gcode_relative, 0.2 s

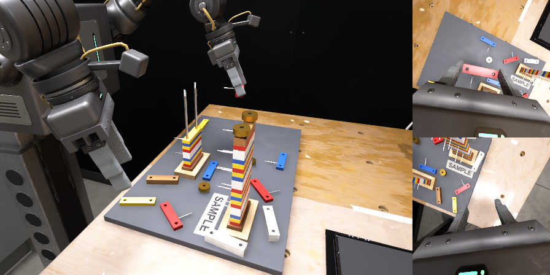R 425 -347 218, 27 13 -95, 44 -90 0, 60. L 557 47 227, 41 2 -91, 6 -100 0, 79. Base. Camera 612 -628 436, -19 86 -48, 98 21 -1

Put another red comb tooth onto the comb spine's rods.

T2 G91 G1 X-35.0 Y-32.7 Z26.6 A0.0 B-0.7 C-5.3 S67.8
